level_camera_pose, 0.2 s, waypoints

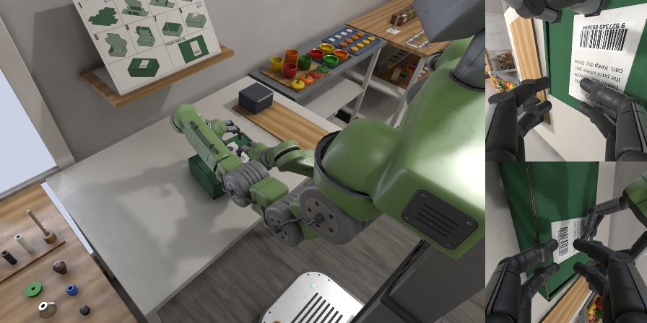R 33 788 766, -44 67 60, -39 -75 54, 18, tips 19 -17 146, 18 17 146, -18 17 147, -18 -17 147. L -18 794 863, 56 72 42, -59 70 -42, 36, tips 18 25 146, 18 -28 146, -18 -28 147, -18 24 146. Base. Camera 1703, 2 72 69, 100 -3 0
R508697442456567560461425554018t500500500i500500500m500500500r500500500 L496698466556572542441570458036t500500500i500500500m500500500r500500500 B500500500

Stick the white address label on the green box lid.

R513694439456566561461425554018t500499501m500501500r500500499 L497698463556572541442569457057t500520502r500533500
